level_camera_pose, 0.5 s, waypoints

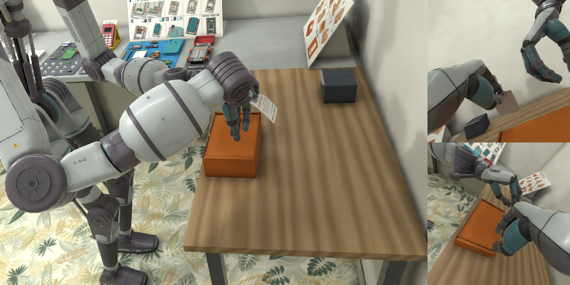R -3 618 823, -1 100 -3, 25 3 97, 25, tips 21 35 153, 30 80 155, 6 80 155. L 46 609 983, 81 52 -29, -52 85 7, 0, tips 22 -48 152, 29 -63 154, 5 -66 154. Base. Camera 1531, -7 62 78, 99 11 0
R499654456499600497525503597025t500500500i500500500m500500500 L512652496581552471448585507000t500500500i500500500m500500500 B500500500

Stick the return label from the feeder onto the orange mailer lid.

R499655456499600497525503597025t501500500 L490652478580552470448585507000t501491497i500509497m500503499
